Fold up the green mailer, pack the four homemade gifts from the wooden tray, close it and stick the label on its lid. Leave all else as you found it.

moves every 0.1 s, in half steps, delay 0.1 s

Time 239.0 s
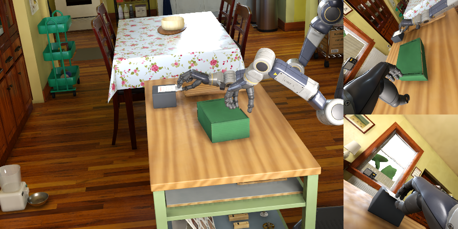C524 R497697774415553498447415499005t515536625i524555626m506557626r490540566l478539559e628681761 L554677654500600500566500425052t515487625i521420626m504420626r487419621l472417609e628672619

Rt500504499i500497499m500498499
R500500500t500507497i499495498m500498498r500500499
Rt501511496i498494497m499496497r500500497l501500497
Rm499496498
Rt501509497r500500497
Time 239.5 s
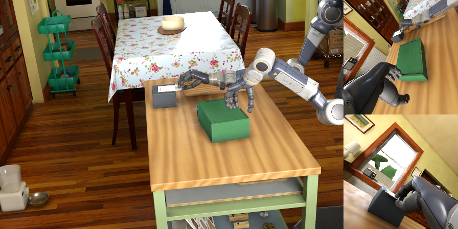C524 R497697774415553498447415499000t515538624i524553626m507554625r490540565l479539558e628681761 L554677654500600500566500425052t515487625i521420626m504420626r487419621l472417609e628672619

R508492500r500500497l501501498
R515478502i498493498r500500497l501501498
R521462502r500500497l500500498
R523444501r500500497l500500498
R516426499
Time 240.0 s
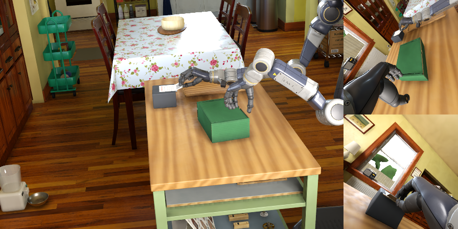C524 R499693774415553498447415499000t515541624i523551626m506553625r490540560l479540554e631683762 L553677654500600500566500425052t515487625i521420626m504420626r487419621l472417609e628672619

R506412500500498500500i499496498m500496498r500501498l500501498
R502420499
R502446499
R510474491r499501499l500501499
R515488481
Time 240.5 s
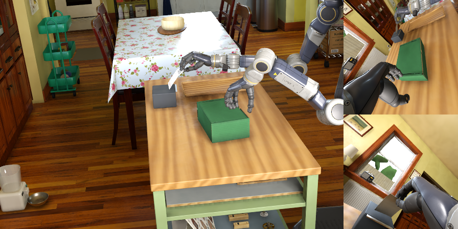C524 R500674774415553498447415498000t515540624i523551625m506553625r491540558l479541552e634681776 L554677654500600500566500425052t515487625i521420626m504420626r487419621l472417609e628672619

R522492468
R527494456500496500500r500501499
R534496448
R540496438500496500500
R544498426500494500500e522512496
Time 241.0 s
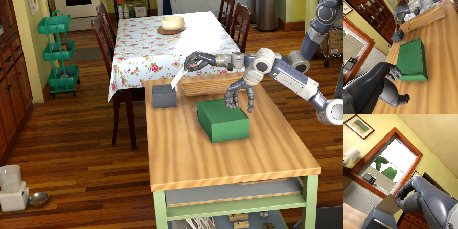C524 R506672765415553496447415498000t515540624i523551625m506553625r490542556l478542551e639680784 L554677654500600500566500425052t515487625i521420626m504420626r487419621l472417609e628672619

R551498413500494500500r500501499e524516482
R557498404500494500500
R561496396500494500500
R566498386500492500500
R572498378500492500500
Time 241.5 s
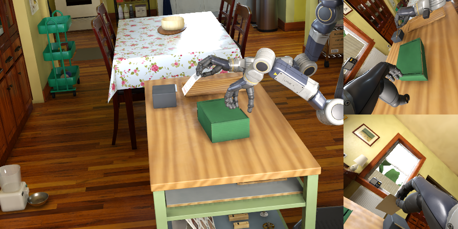C524 R520672740416553492447415495000t515540624i523551625m506553625r490543556l478542551e646684780 L554676654500600500566500425052t515487625i521420626m504420626r487419621l472417609e628672619

R578498370500492500500
R581498361501490502500
R573498376501492502500
R554498410500494500500t500506498
R534500446
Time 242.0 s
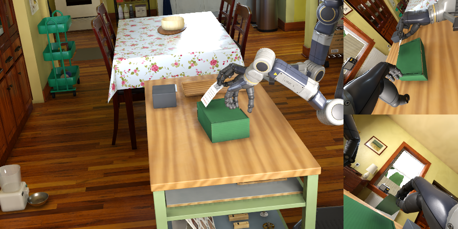C524 R540672704416553486448415491000t515540624i523551625m506553625r490543556l478542551e650688769 L554677654500600500566500425052t515487625i521420626m504420626r487419621l472417609e628672619

R519500471
R509500487500498500500
hold
hold
hold
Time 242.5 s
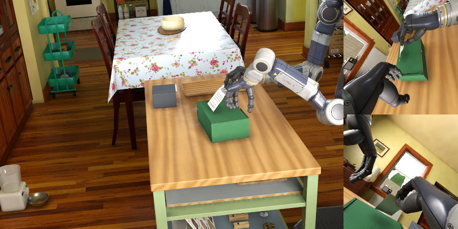C524 R545672696417553484448415489000t515540624i523551625m506553625r490543556l478542551e648688767 L554677654500600500566500425052t515487625i521420626m504420626r487419621l472417609e628672619

hold
hold
R502500501
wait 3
R498504499
R493508496
R493512496
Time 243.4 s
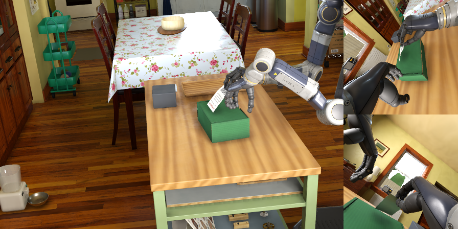C524 R545673695417553484448415489000t515540624i523551625m506553625r490543556l478542551e648688767 L554677654500600500566500425052t515487625i521420626m504420626r487419621l472417609e628672619

R496516499 L501498504500502500500
R500520500 L491500519498502499500
R504524501 L475502543493504496500
R511526503 L456506570489506491500
R518524505 L442508591486506489500e422446532
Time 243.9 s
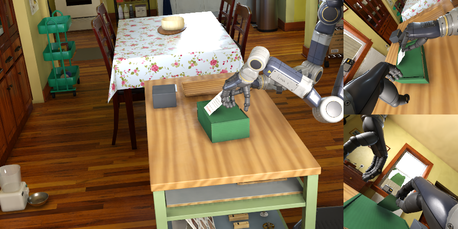C524 R544679694417553484448415489000t515540624i523551625m506553625r490543556l478542551e648688767 L550677660503600497564496423052t515487625i521420626m504420626r487419621l472417609e624670620

R521526506 L437512603486506489500
R520526504e530506495 L440514600486506489500
R518528505e526504496 L453516579488506493500
R514526504e523502493 L468522554493504496500
R509518502e513500496 L485538526498502499500
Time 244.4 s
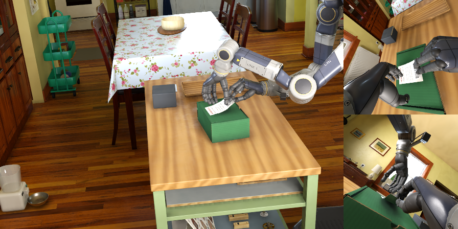C524 R548686696417553484448415490000t515540624i523551625m506553625r490543556l478542551e657690765 L534681684512598484558480421052t515487625i521419626m504420626r487419621l472417609e604654633

R506510500 L498550507
L502546499
L502530499
L502514499
hold
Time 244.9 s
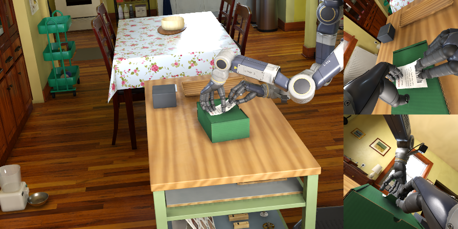C524 R549688696417553484448415490000t514540624i523551625m506552625r490543556l478542551e660690764 L533690686512598484558480421050t515487625i521421625m504421625r487419621l472417609e605656637

Li500498500m500498500
Lm500497500
Rt500505499i500497499m500497499 Li500497500
Rt500502500i500499500m500499500 Lm499496501
Rt500499500i500501500m500501500 Li500496501
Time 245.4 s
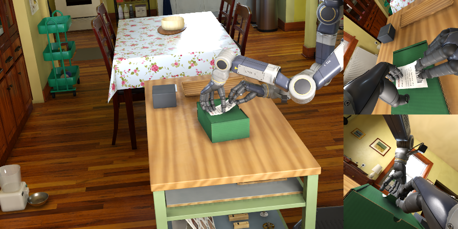C524 R549688696417553484448415489000t514540624i524551625m506552625r490543556l478542551e659690764 L533691686511598485558481421050t515486625i521421625m504421625r487419621l472417609e605656637

Rt500498500i500502500m500502500
Rt500496500i500504500m500504500 Li500496501m500496501
Rt500495500i500505500m500505500 Li500495500
Rt500491500i500509500m500508500r500500503l500500503 L504510499m500496501
Rt501491500i500508500m500507500r500499503l500499503
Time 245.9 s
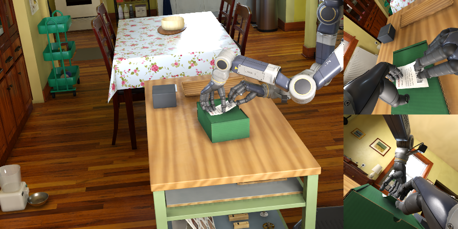C524 R549688696417553484448415489007t514535624i524556625m506557625r490543556l478542551e659690764 L533691686511598485558481421051t515486625i521421625m504420625r487419621l472417609e605656637

Rt501492500r500498507l501498506
Rt501494500r500499504l500499503 Li500494501
Rl500500503
Rt500499500r500500502l500500502 Lm500495502
R504498501
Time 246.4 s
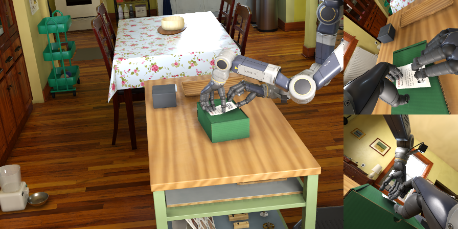C524 R549688696417553484448415489023t515525624i524563625m506563625r490541562l478540557e659690764 L533690686511598485558481421051t515486625i521421625m504420625r487419621l472417609e605656637

Rt501501500r500500502 Li499493500
R502500501t500505500r500500502l500500501
R502500501
R504500501l501499501 Li500494500
R505500503r500499501
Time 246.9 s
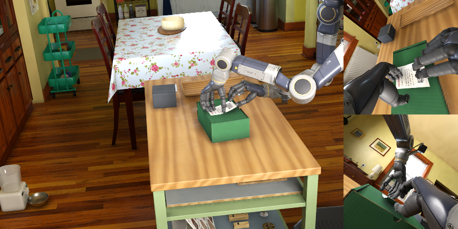C524 R550688696417553484448415490019t515529624i524563625m506563625r490541565l478540559e660690764 L533690686511598485558481421052t515486625i521420625m504420625r487419621l472417609e605656637

R505500503
R507500502
R509500502 Lm501495501
R507500504
R507500504
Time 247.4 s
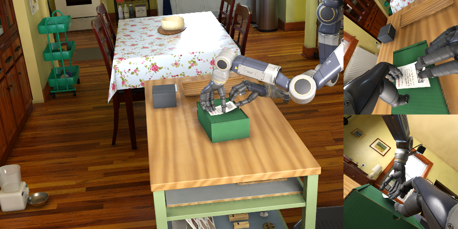C524 R551688696417553484448415489019t515530624i524563625m506563625r490540566l479539560e664690761 L533690686511598484558481421052t515486625i521420625m504420625r487419621l472417609e605656637

R507500504
R509500502 Lm500495501
R509500503
R509498503
R511500503 Li500495500
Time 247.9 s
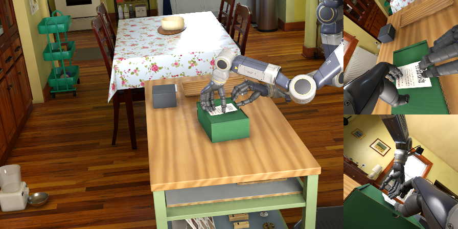C524 R553688697417553484448415489019t515530624i524563625m506563625r490540566l479539560e672690755 L533690686511598485558481421052t515486625i521419625m504420625r487419621l472417609e605656637

R511500503
R511500503
R512500505
R514500504
R516500504
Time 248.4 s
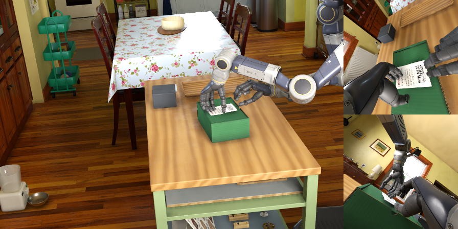C524 R557688697417553484448415489019t515530624i524563625m506563625r490540566l479539560e678689751 L533690686511598485558481421052t515486625i521419625m504420625r487419621l472417609e605656637

R518500505
R518500505
R511500503
R505500503
hold
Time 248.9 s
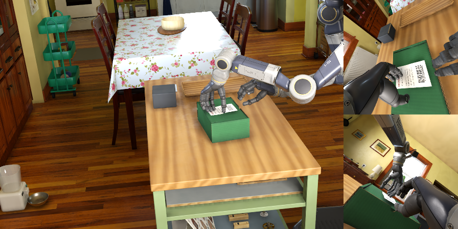C524 R560688698417553484448415489019t515530624i524563625m506563625r490540566l479539560e683688749 L533690686511598485558481421052t515486625i521419625m504420625r487419621l472417609e605656637

Li500496501
hold
hold
R498500501
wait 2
Li500495500
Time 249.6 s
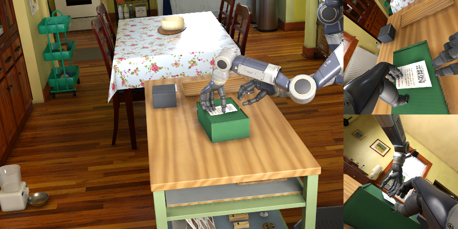C524 R560688698417553484448415489019t515530624i524563625m506563625r490540566l479539560e683688749 L533690686511598485558481421052t515486625i521420626m504419625r487419621l472417609e605656637

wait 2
Re502500493 Lm500496501
Re507498488
Re509496483 Li501495500
R507494508t500493500i500508500m500508500 L508504500
R521484521t500484500i500516500m500517500 L520486502
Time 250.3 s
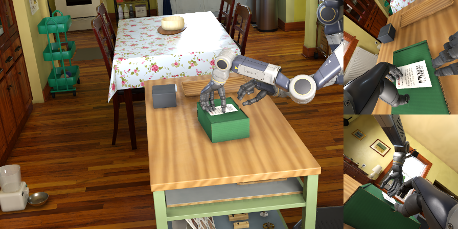C524 R560688698417553484448415489019t515530624i524564625m506563625r490540566l479539560e685687747 L533690686511598485558481421052t515486625i521419626m504419625r487419621l472417609e605656637

R528476531t500477500i500522500m500521501 L535478506m500498501
R529472539t500477500i500522500m500522500 L548486508i499503500m500502500
R523472541 L547506509i499504500m500504499
R513474542501498498500 L526520505
R502474548502494493500 L506522500i500502500
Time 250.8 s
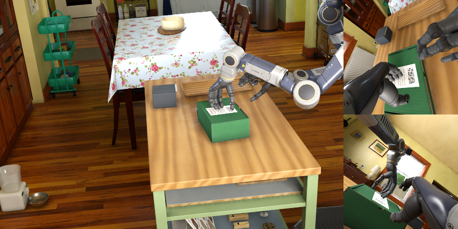C524 R566681707417553484448415489076t515501625i524592626m506592625r490540566l479539560e694684747 L542689688512598484558480421053t515486625i521418626m504419626r487419621l472417609e608661635

R497472553503490489500 L500514500
R496470556506484484500e488496447 L506502500
R495468558508478479500e457510463 L519484501i500499500
R493470561511476474500 L533476505
R492472565512474469500 L545486509
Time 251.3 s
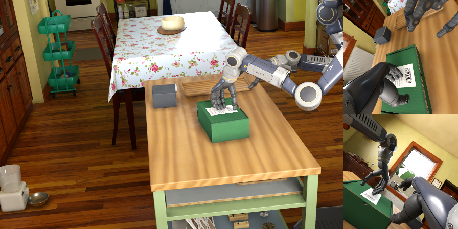C524 R565674722429566476438425477078t515500624i524593626m506593625r490540566l479539560e692683737 L545689688512598484558480421052t515486625i521420626m504420625r487419621l472417609e610662634

R492476563512474469500 L545504511
R493480552509478474500 L527518506
R494488535507484481500 L509522502
R498494515 L502516499
L501508498
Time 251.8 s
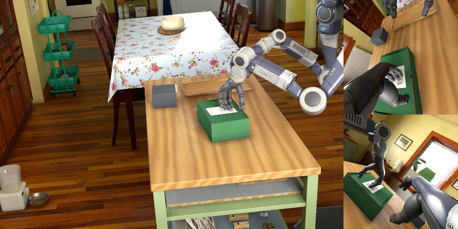C524 R563669736450582471430442458078t515500624i524593626m506593625r490540566l479539560e666690758 L551691690512598484558480421051t515486625i521421625m504421625r487419621l472417609e614667634

R503500497500498500500
hold
R500500500 Lm500499501
Lm500498501
Li500498501
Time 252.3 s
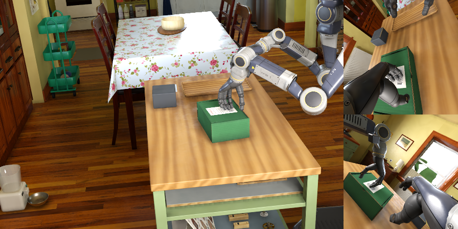C524 R563669736451582470430443457078t515500624i524593626m506593625r490540566l479539560e665690759 L551691690512598484558480421050t515486625i521421625m504421625r487419621l472417609e615667634

hold
R503498497
Li500497500
R501500498 Lm500497501
hold
Li499497500
L501506498
L501486498e490488495
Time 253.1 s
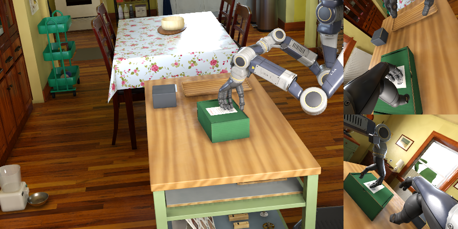C524 R564669735451582470430443457078t515500624i524593626m506593625r490540566l479539560e665690759 L551691690512598484558481421051t515486625i521420625m504420625r487419621l472417609e615667634

L501458498
L502442487i500501500m500500499
L506442471502500501500i501502500m500501499
L509446439506498505500m500502499
L510450409508496506500m500501500
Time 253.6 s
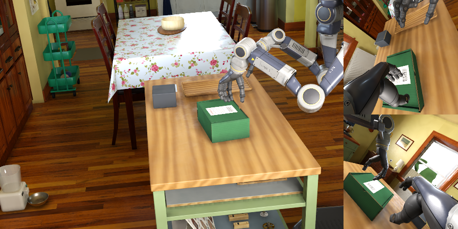C524 R563669735451582470430443457078t515500624i524593626m506593625r490540566l479539560e665690759 L552679685511598485558481421052t515486625i521419626m504419625r487419621l472417609e612663631

L513458377511496507500
L515462356513494509500
L512472375511494509500e540508446
L509482414506498507500e528500462
L506492457503500503500
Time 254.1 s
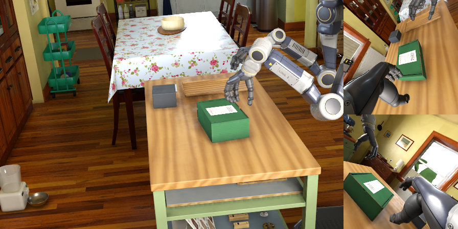C524 R564669735451582470430443457078t515500624i524593626m506593625r490540566l479539560e665691759 L554670653504600495563494422052t515486625i521420626m504419625r487419621l472417609e622666617

L503498489
hold
hold
L502498501
hold
hold
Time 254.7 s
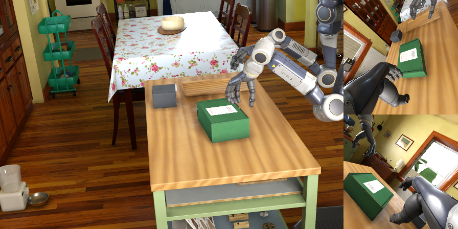C524 R564669735451582470430443457078t515500624i524593626m506593625r490540566l479539560e665690759 L555669649503600496563495422052t515486625i521420626m504419625r487419621l472417609e624666615

L502498499
hold
L502498501
R504498501
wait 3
R501500502
hold
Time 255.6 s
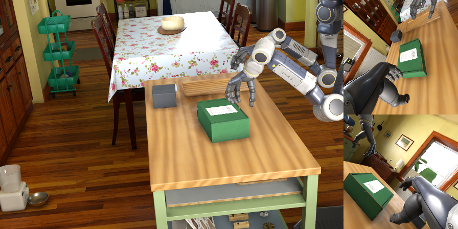C524 R564669735451582470430443457078t515500624i524593626m506593625r490540566l479539560e665690759 L555669649503600496563495422052t515486625i521420626m504419625r487419621l472417609e624666615

hold
hold
hold
hold
hold
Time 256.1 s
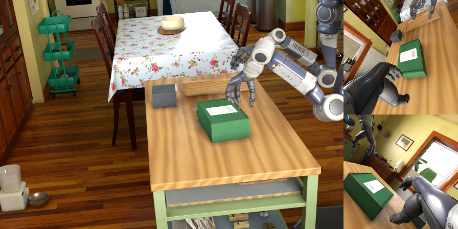C524 R564669735451582470430443457078t515500624i524593626m506593625r490540566l479539560e665690759 L555669649503600496563495422052t515486625i521420626m504419625r487419621l472417609e624666615

hold
hold
hold
hold
hold
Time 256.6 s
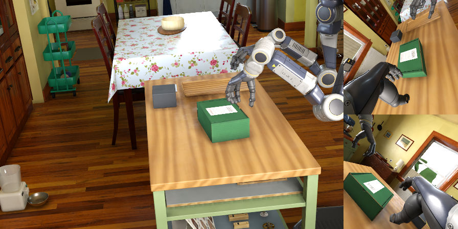C524 R564669735451582470430443457078t515500624i524593626m506593625r490540566l479539560e665690759 L555669649503600496563495422052t515486625i521420626m504419625r487419621l472417609e624666615

done
